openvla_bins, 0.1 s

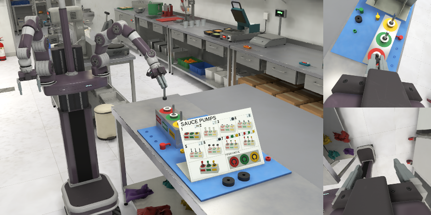R -768 -96 2146, 4 93 37, -92 19 -36, 94. L 16 -135 2306, 40 89 -20, -82 25 -51, 12. Base. Camera 1023, -4 -93 -37

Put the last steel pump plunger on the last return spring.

128 128 128 128 128 128 255 131 137 124 128 128 128 17 128 128 128
